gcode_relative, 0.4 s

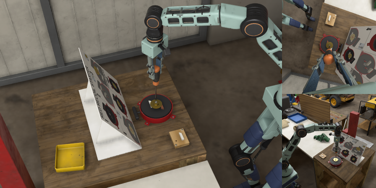R 565 -220 244, 0 0 -100, 84 55 0, 32. Base. Camera 886 922 1434, -14 -65 -75, -97 26 -4

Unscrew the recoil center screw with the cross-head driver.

G91 G1 X-5.1 Y4.3 Z-0.6 A0.1 B-0.1 C-50.3 S22.3
